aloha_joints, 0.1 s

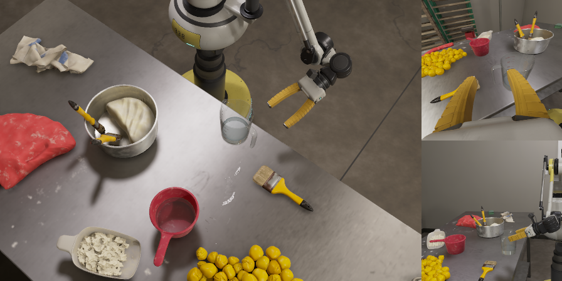R joints -85 56 144 -64 104 -87, 300 532 178, 85 -31 -43, -32 -95 6, 72. Torso joints 209. Camera 1052 842 1480, -37 -29 -88, -62 78 0
[-1.490, 0.976, 2.505, -1.115, 1.816, -1.524, 0.65, 0.209]

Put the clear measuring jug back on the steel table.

[-1.493, 0.948, 2.481, -1.124, 1.820, -1.520, 0.72, 0.209]
